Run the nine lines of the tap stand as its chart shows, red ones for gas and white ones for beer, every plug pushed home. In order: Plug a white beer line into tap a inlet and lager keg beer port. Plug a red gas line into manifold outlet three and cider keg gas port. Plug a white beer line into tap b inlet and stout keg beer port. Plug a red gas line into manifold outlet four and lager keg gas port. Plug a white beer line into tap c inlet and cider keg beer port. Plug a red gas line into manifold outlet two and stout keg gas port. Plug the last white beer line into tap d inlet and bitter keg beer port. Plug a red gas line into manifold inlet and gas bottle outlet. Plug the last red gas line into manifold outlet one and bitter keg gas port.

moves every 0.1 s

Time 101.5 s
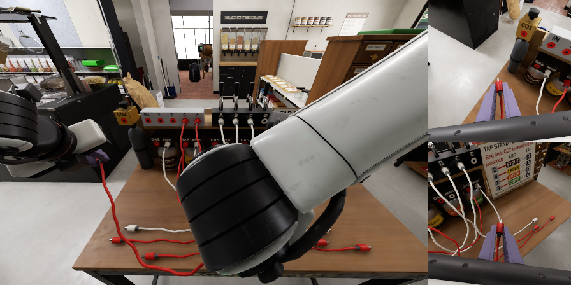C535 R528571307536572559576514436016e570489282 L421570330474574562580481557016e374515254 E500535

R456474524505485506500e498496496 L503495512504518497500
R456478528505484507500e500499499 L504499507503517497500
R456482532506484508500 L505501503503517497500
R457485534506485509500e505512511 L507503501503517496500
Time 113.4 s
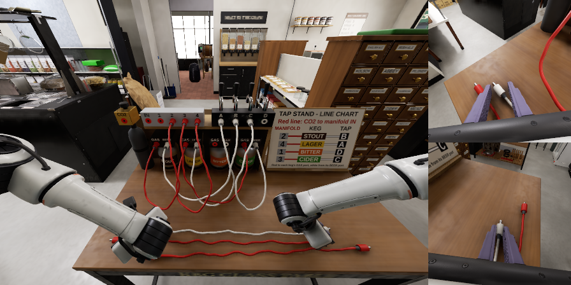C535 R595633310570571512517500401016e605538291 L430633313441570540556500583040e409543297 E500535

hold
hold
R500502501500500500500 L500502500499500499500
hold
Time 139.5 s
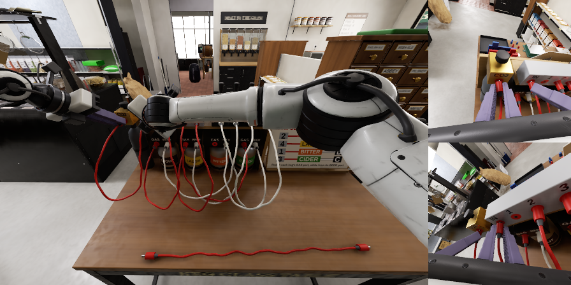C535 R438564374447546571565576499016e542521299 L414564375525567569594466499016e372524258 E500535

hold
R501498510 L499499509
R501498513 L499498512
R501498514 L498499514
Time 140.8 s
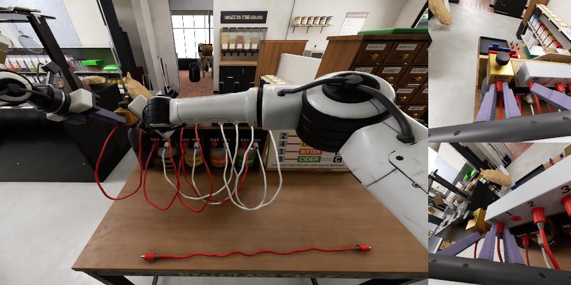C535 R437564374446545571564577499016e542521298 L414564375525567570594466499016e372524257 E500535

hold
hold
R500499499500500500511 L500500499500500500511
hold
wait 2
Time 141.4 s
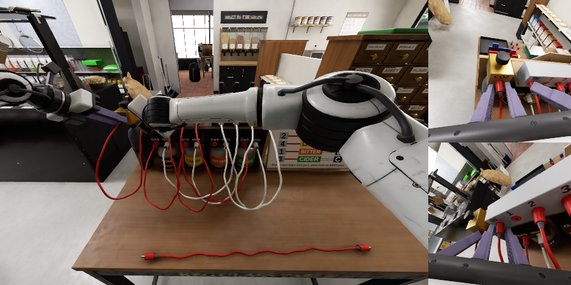C535 R437564374446545571564577499027e542521298 L414564375525566570594466498027e372524257 E500535

hold
hold
R506496493 L498495495
R515488481 L495487487
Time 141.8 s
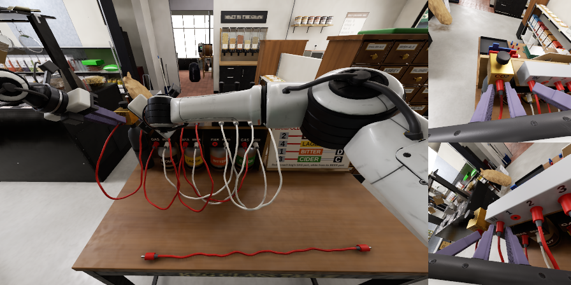C535 R439562372446545571564577499027e544520298 L414563373525567570594466499027e372524256 E500535

R525483472500501499500 L494480478500499500500
R533483468500503498500 L494478472500498501500
R539486469500506497500e530472492 L497480469500495501500
R543490472500508496500 L502486466499491502500
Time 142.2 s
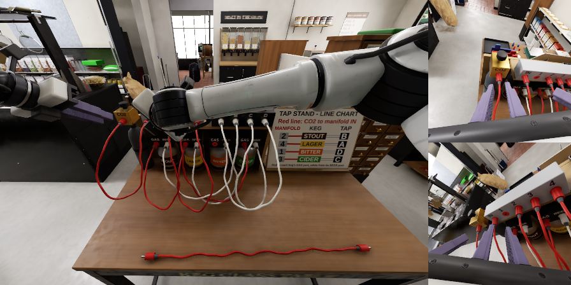C535 R454556359452546575566575496027e557510296 L412554361520566572594467504027e368526247 E500535

R547493474499510494503 L506492465498489502500
R550496476499511494500 L509497468498487503500
R551498477498512493500 L510501471499487503500e501494495
R551500477498514493500 L512503473499487503500
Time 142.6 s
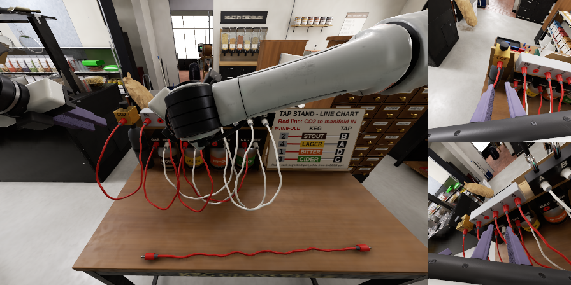C535 R475554348469550581571569484030e568501291 L415553347504568573593471522027e367527242 E500535

R552502477498514492500e512480485 L513506474498487502503
R553505478497515492500e511481485 L514509476498486502500
R554506479496515492500e510485486 L515511478498486503500
R554508478495516492500 L516513479497487503500
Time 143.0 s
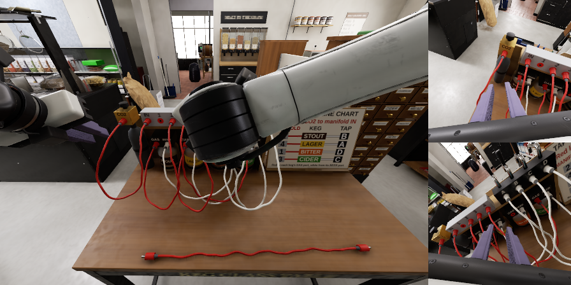C535 R498555338492556583572560467030e574494285 L421557337486569571587476542030e369520245 E500535

R554509478495516491500 L516515479497487502500
R554509479494516491500 L517516480497487502500
R554511479493517492500 L518517481497487502500
R554513479493517493500e509495492 L518519482497487502500
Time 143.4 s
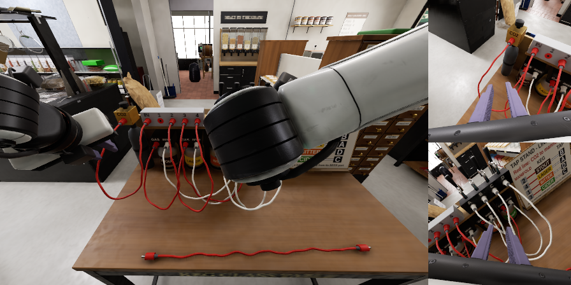C535 R518559330514561578569550448030e579491281 L428563329472571565580480557030e378509256 E500535

R554515479493516492500 L518520482497487501500
R553517480493516493500 L518520481497486501500
R552520480493516494500 L518521481497486501500
R551523481492516494500 L518522481497487502500
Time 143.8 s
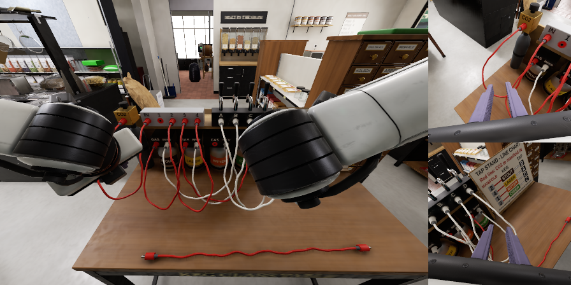C535 R544567320539566564558537427030e585491279 L437573320456572553565485575030e394500271 E500535

R549524481492516494500e512507501 L517523480497487502500e543492530
R548526482492515495500e513508501 L517524480498487501500e543496528
R547527483493514495500 L517524480498486501500
R545529484493513496500 L517525479497486501500
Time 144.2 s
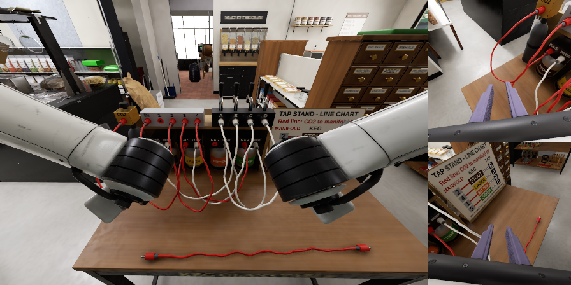C535 R564579313556569546542524413030e591495280 L444583311444572540548489587030e413499284 E500535

R543531484493513497500 L517526479497487501500
R542531485493513497500 L516527479498487501500
R542531485493512497500 L516528479497487501500
R542532486493512498500 L515529480497487501500
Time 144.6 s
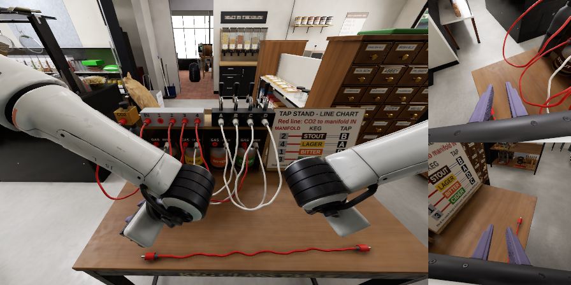C535 R583593306566570527526513404030e601504281 L451595302436572525530493595030e430506293 E500535

R541532486493511498500e522519496 L514529481497487501500
R540532486494510499500e521518493 L513530481497487501500
R539533487495509499500e528527491 L511532483497487501500
R538534488496508499500e534540488 L509535486498487501500
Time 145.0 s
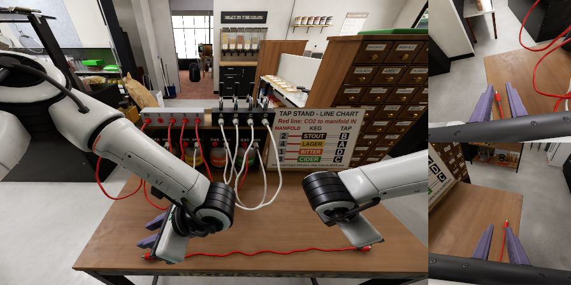C535 R601607300570571510511504401030e612514278 L456609294431571509511498599030e442517299 E500535

R537535490497507500500e534546483 L505536489498488501500
R534536491498505500500e532545479 L501534492498491501500
R527533493499503500500e522538482 L498529496499494500500
R518528497499501500500e513529488 L496522498
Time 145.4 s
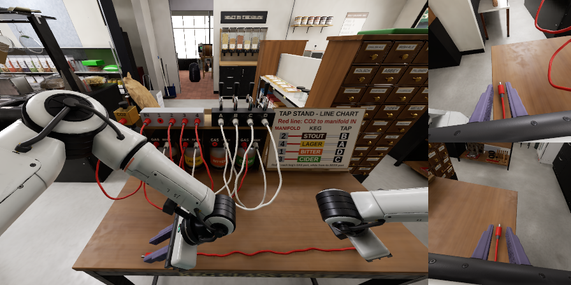C535 R614622296571571503504500400030e624533271 L457623291429570499498500600030e446528302 E500535

R509519500e506519494 L496514499
R503509500 L498506500
hold
hold
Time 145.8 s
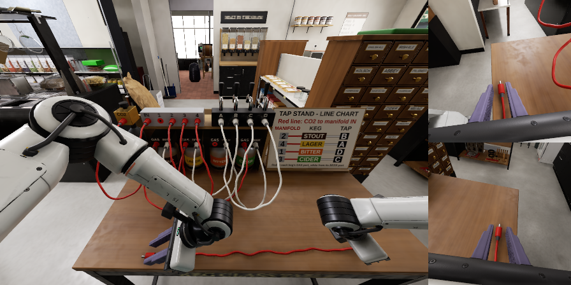C535 R616626297570571503504500400030e626538269 L456625291429571499498500600030e446531303 E500535

hold
hold
hold
R499499500
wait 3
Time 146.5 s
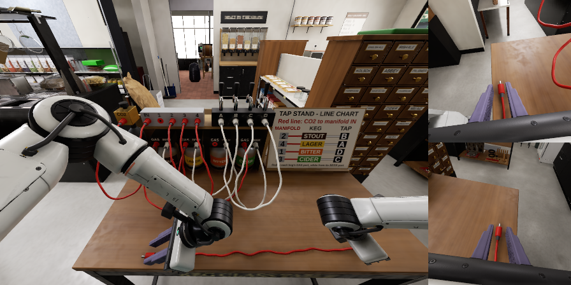C535 R615625296570571503504500400030e626537269 L456625291429571499498500600030e446531303 E500535

R503510500e501509499 L497510501499502500500
R505519501500500499500e501515501 L494520501499504500500
R504520501e499514503 L495521501
R501515501 L499515501
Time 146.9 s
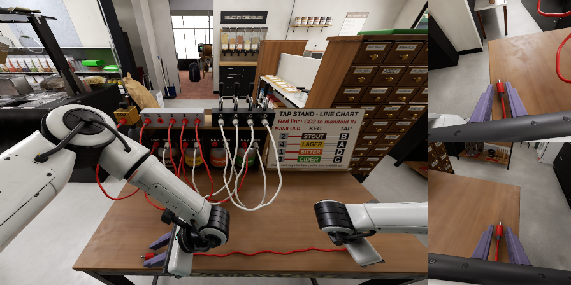C535 R617632297571570503504500400030e626542270 L454632291429570501502501600030e447535303 E500535

R500508500 L500508500
hold
hold
R500502500500500501470 L500502500500500499470
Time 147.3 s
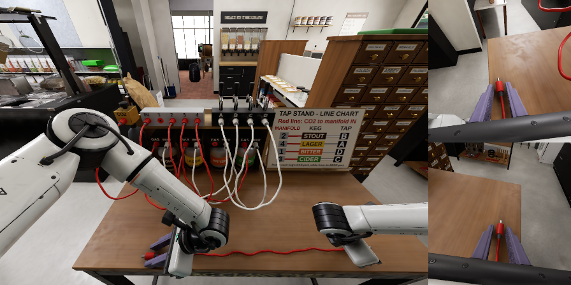C535 R617633297571570503504500400030e625543270 L454633292429570501502500600030e447536303 E500535

hold
hold
hold
hold
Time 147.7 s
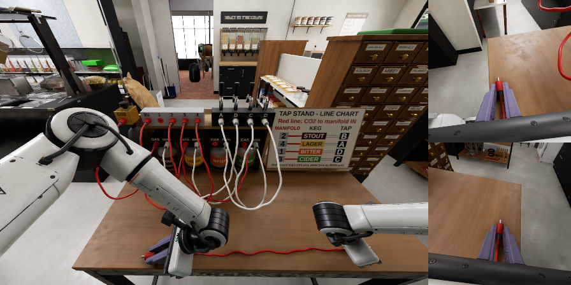C535 R617633297571571503504500400016e626543270 L454633292429571501502500600016e447536303 E500535

L500502500
hold
hold
R495485501500499500500 L500489500500501500500
R488468503500498500500 L499474500500503499500e496477497
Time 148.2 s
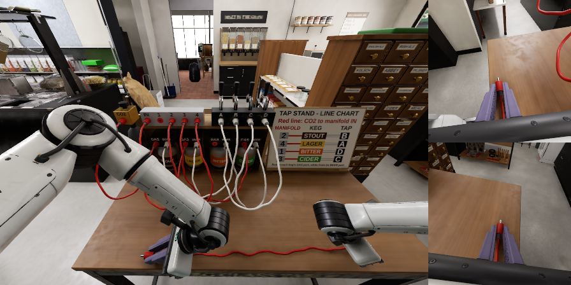C535 R615628297571571504505500400016e626542269 L454629291429571502503500600016e446534303 E500535

R478459505500497500500 L499462501501507499500
R469459507500494499500 L499458502502511499500
R463461509500491499500 L498458506503513499500
R461462510500489499500e479478523 L497459509503514499500
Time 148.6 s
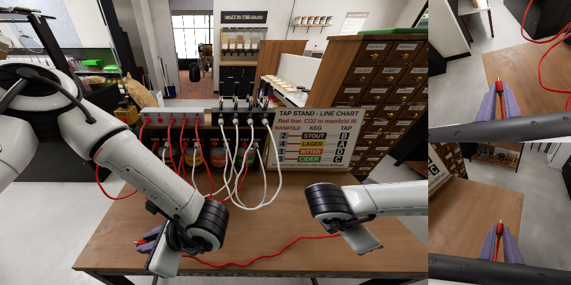C535 R603613300570570510514501401016e622535274 L454614293432572514518497598016e442519300 E500535

R460463511500486499500e472467524 L497460512503514499500
R458465511500485500500e466456521 L497461515502514499500
R458465511500484500500e463451515 L497461517502514499500
R459465512500483499500e463451509 L497461518503514499500
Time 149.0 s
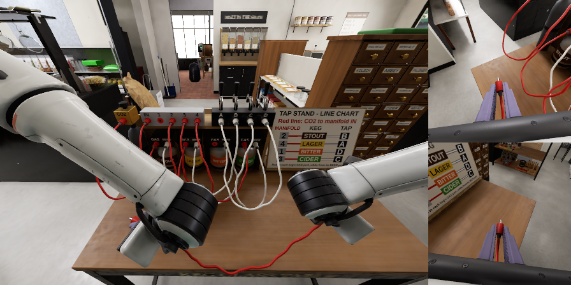C535 R583595306566569529539501408016e608518283 L452594300440573533541492591016e433505294 E500535

R459465512500483499500e466457503 L497463519503514498500
R458466512500483500500e468461497 L497464520502515498500
R456467512500482500500e471463492 L496465520502515498500
R455467512500481500500e476471491 L496467520503514499500
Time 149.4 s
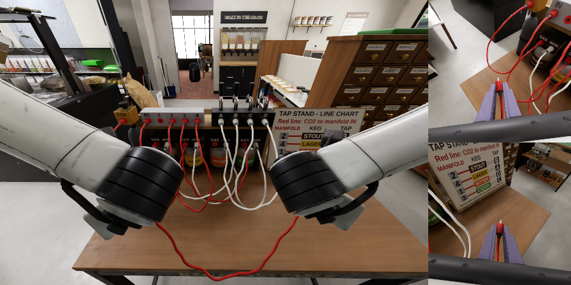C535 R564581311557569545562501422016e594500282 L451579309452574548560487579016e418496284 E500535

R454469512500481500500 L496470521503514499500
R453471512500482500500 L496471522503514498500
R451473512501482500500 L494473523503514498500
R449475512501481501500 L494475524503515498500
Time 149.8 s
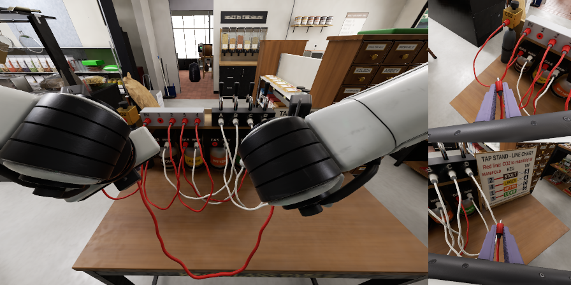C535 R543568316542569559581501442016e585493281 L449567318466573560575482564016e402496274 E500535

R448479511501481502500e482491498 L494478525503515498500
R447483510500482502500 L495480525503515498500
R446487510500482501500 L495483525503514498500
R447493511500481502500 L496485526503514497500
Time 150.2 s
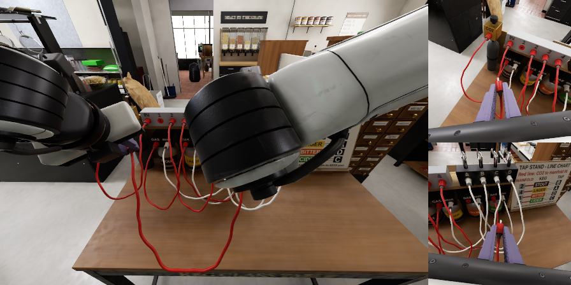C535 R520561320523569568594502466016e576490281 L446558329483571568586478545016e387503265 E500535

R452501513500481502500 L496488527503515497500
R460511516500481502500 L497490527503515497500e479520484
R473525523500483502500e505524518 L498492528502514497500e484517487
R486536530499486502500e512530520 L499494529502514497500e487517491
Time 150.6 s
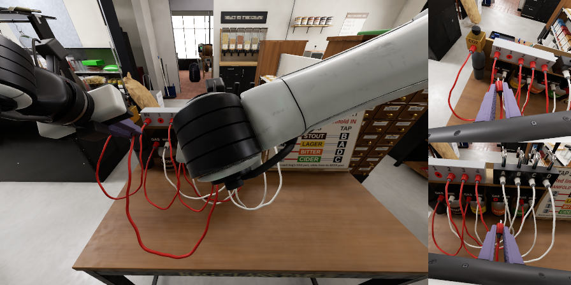C535 R505568329503570571600504492016e573496287 L445554341502569572593472525016e378511259 E500535

R494538537499490501500 L500498530502515497500e489517494
R497533542500495501500 L501500531502515496500
R498529546500498501500 L502504534501513496500
R499527549 L504510536501512497500
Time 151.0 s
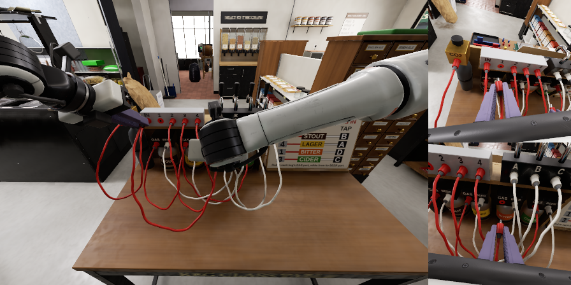C535 R503582347497571571600505499016e575507294 L446555356520568571594467505016e375518259 E500535

R501525549 L507517534501508498500
R501522546 L508521529501504499500
R500517538 L508519522
R501513528 L507514515
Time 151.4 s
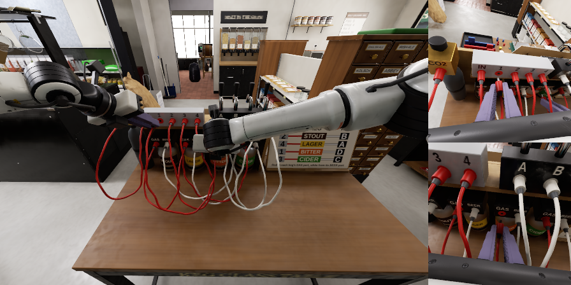C535 R502590365497571571600505499016e572516298 L449563367525567570594466499016e378520266 E500535

R502508515 L504508507
R501503505
hold
hold
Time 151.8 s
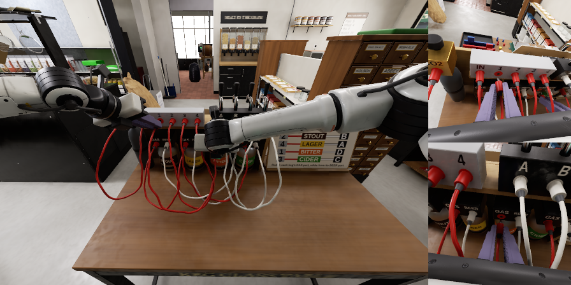C535 R502592368497570571600505499016e572519299 L450565369525566570594466499016e379520268 E500535

hold
hold
hold
hold
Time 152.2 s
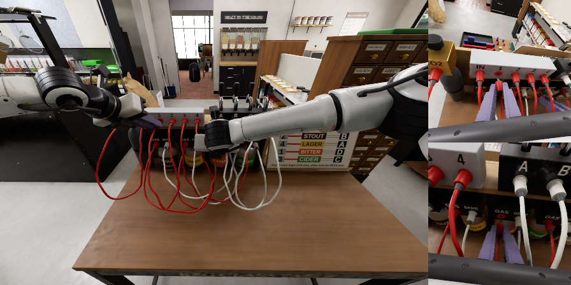C535 R502592368497571571600505499016e572519299 L450565368525566570594466499016e379520268 E500535

hold
hold
hold
hold
hold
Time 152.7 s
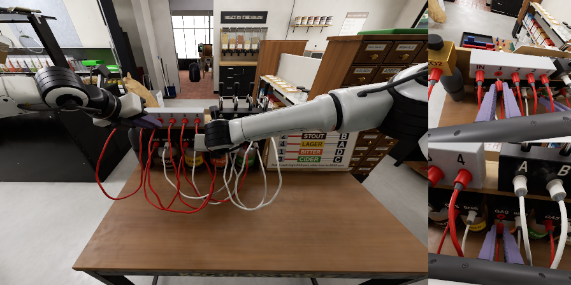C535 R502592368497571571600505499016e572518299 L450565368525566570594466499016e379520268 E500535

R500500505 L500499505
R500500510 L500498510e506494505
R500500512 L500499512e507494506
R500499511 L499499511500499500500e506498507
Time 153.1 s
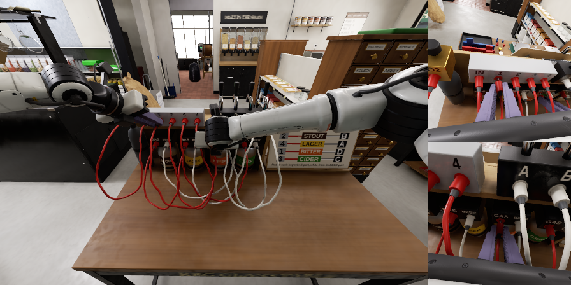C535 R502592372497571570600505499016e571519300 L450564372526567570594466498016e381519270 E500535

R499498509 L498500510
R500498509 L498499509
R500499507 L498499507
hold
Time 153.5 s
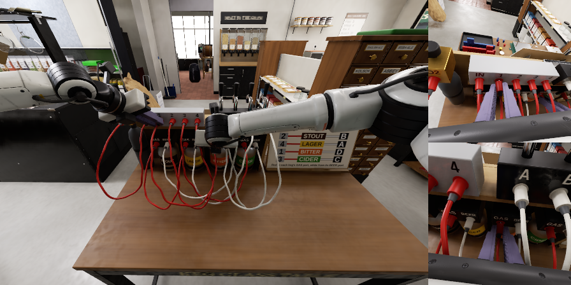C535 R502592373497571570600505499016e570520300 L450564374525568569594466499016e382519272 E500535

hold
R500498509 L499499509
R500498513 L499499512
R499498514 L498499514
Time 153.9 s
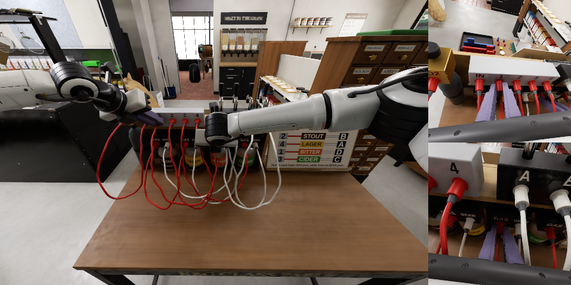C535 R502592374498572569600505499016e570520301 L450564375525568569594466500016e383519273 E500535

R499499515 L498499514
R500498513 L499499512
R501498510 L499498511
R500498505 L499499505
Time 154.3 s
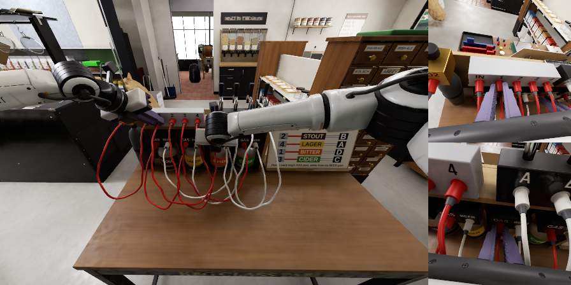C535 R502592375497572569600505499016e570521301 L450564376525568569594466500016e384519273 E500535

R500499499 L499500500
R500499498 L499500498
hold
hold
hold
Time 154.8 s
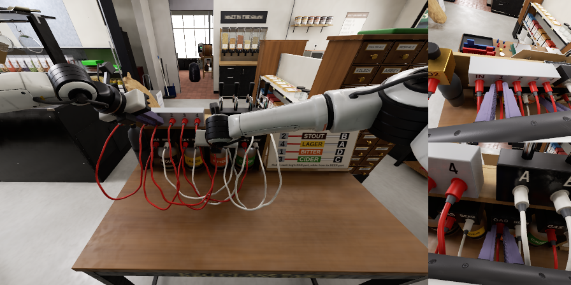C535 R502592374497571571600505499015e571520300 L450564374525567570594466499016e382519271 E500535

hold
R500499498500500500511 L499500499500500500511
hold
hold
hold
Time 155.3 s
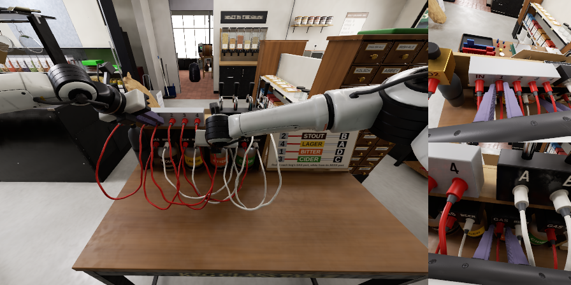C535 R502591374497571571600505499026e571520300 L450564375525566570594466499027e382519271 E500535

hold
hold
R500496491 L499497497
R501489475 L497492491
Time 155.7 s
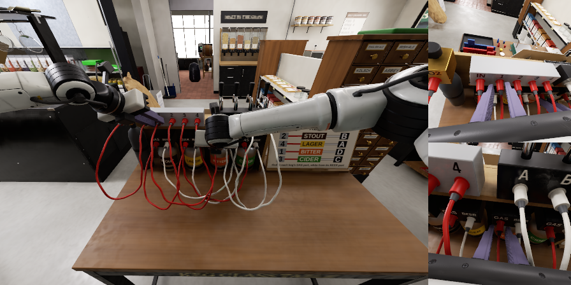C535 R502590370497571571600505499026e571519299 L449563373525567570594466499027e382519270 E500535

R502482461 L495486486
R502479454e508476489 L495482482
R502477452 L494481480
R502476452 L493480480499500501500
